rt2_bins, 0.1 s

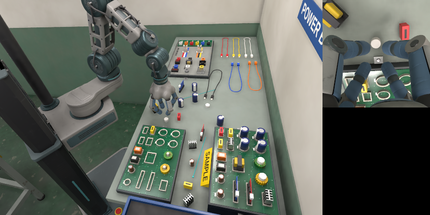R 330 -239 879, 0 0 -100, -25 -97 0, 33, tips 0 -26 158, 26 0 158, 0 26 158, -26 0 157. Base. Camera -80 -801 1531, 42 60 -68, 75 -65 -12

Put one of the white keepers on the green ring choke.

0 128 128 123 128 128 128 203 128 128 128 128 128 128 128 128 128 128 128 128 128 128 128
